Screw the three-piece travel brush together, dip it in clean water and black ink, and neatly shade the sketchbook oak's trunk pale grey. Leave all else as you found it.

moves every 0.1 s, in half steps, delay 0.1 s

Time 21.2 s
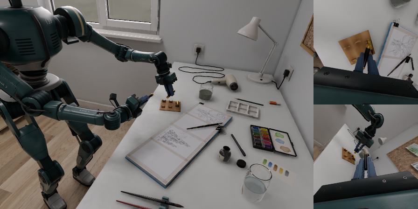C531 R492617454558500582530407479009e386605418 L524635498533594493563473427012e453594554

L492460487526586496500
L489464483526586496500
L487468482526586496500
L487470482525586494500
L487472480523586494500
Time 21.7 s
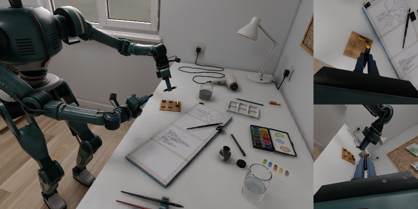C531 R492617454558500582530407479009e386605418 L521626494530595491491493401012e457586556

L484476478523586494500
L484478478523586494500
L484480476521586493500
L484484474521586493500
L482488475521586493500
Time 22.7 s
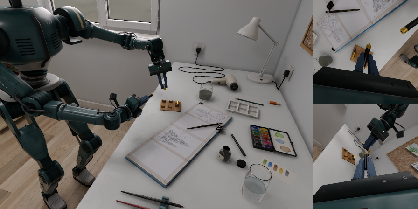C531 R492617454558500582530407479009e386605418 L512618481524596485404526511012e462579553

L476502465513566492500
L476504465509548494500
L479502469508532497500
L484502478504516497500
L490500489
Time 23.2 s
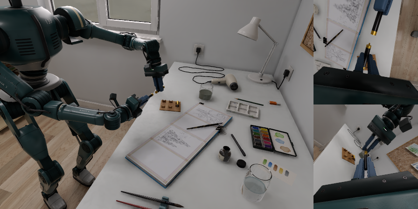C531 R492617454558500581530407479009e386605418 L506618473522596484422527556012e463579549

L495500497
hold
hold
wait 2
R503500504
R503502508
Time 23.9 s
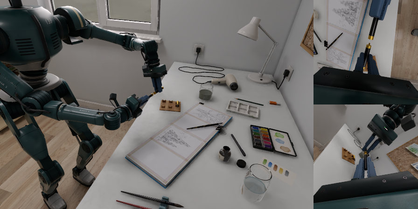C531 R492617454558500582530407479009e387605418 L506618472523596484422528556012e463579549

R506500511
R508500511
R508498511
R506500509503500508500
R503500506529500540500
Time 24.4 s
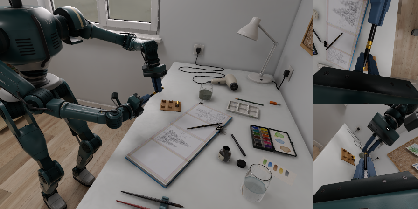C531 R494617456558501581532408478009e388603420 L506618472523596484422528556012e463579549

R502500502555500576500 L500500498
R500500502570500594500e501500506
R500500502572500598500 Le499508494
R501500504572500600500
R500500502572500600500
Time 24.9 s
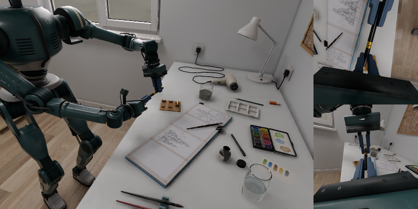C531 R494617457558500581580481443009e388603420 L506619472523596484422528556012e463580548

R500500502572500600500
R500500502572500600500
R500500502572500600500
R500500502572500600500
R500500502572500600500
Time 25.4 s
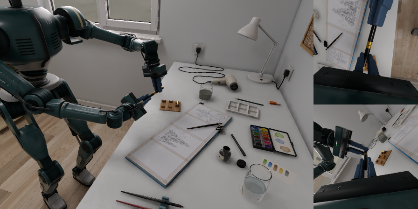C531 R494617457558500581549580465009e388603419 L506619472522596484422527557012e463580548

R500500502572500600500e501500504
R500500502572500600500
R501500504572500600500 L500500498500500500500
R501500504572500600500
R500498502572500600500
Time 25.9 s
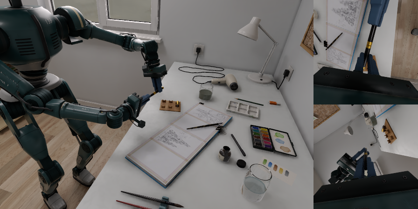C531 R494617457559500581464589526009e388603419 L506619472522596484422527557012e463580548

R500498502572500600500
R502498502572498598500
R502498502572498598500
R500498502572500600500
R500498502572500600500e498502502
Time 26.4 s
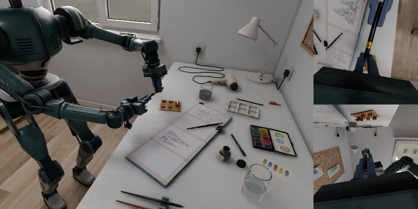C531 R494617457558501581419500558009e388602417 L506618472522596484422527556012e463580548

R500500502572500600500
R501500504572500600500
R500500502572500600500
R500498502572500600500
R502498502567500593500
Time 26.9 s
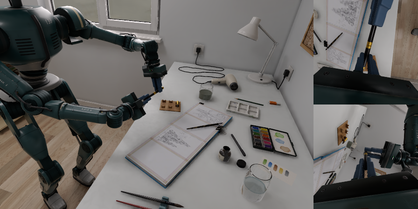C531 R494617457558501581465410526009e388602416 L506619472522596484422527556012e463580548

R502500502544500560500
hold
hold
hold
R503498504471500460510
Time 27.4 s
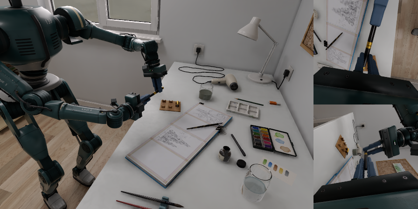C531 R494617457558501581490401508009e388602415 L506619472523596484422528556012e463580548

R503500506443500420500
R503500506428500400500
R502500502428502400500
R502500502428500400500e502502512
R503500504428500402500
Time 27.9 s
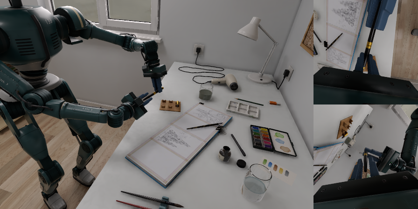C531 R494617458558500581427457553019e389602417 L505619472522596484422528557012e463580548

R503500504428500402500
R503500504428500400500
R503502504428500400500
R503500504430500400500
R502500502430500400500
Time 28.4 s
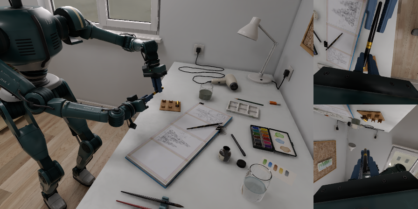C531 R495617459558500582436562545019e390601419 L506619472522596484422528556012e463580548

R502500502428500400500
R503500504428502402500
R503500504428502402500
R503500504428500400500
R503500504428500400500
